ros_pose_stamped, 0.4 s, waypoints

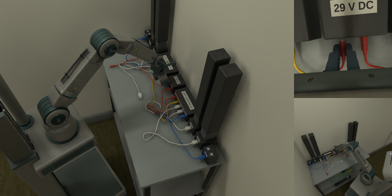R 681 -37 38, 29 -10 -95, -32 -95 0, 11. Base. Camera -1 -788 1168, 37 50 -78, 81 -59 0
pose: {position: {x: 0.6807, y: -0.0371, z: 0.0375}, orientation: {x: 0.975, y: -0.160, z: 0.151, w: 0.027}}
gripper: {position: 0.0113}
base: {forward: 0.0000, left: 0.0000, turn_left: 0.000}

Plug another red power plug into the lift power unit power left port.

pose: {position: {x: 0.6857, y: -0.0384, z: 0.0375}, orientation: {x: 0.976, y: -0.157, z: 0.152, w: 0.023}}
gripper: {position: 0.0000}
base: {forward: -0.0001, left: 0.0000, turn_left: 0.000}
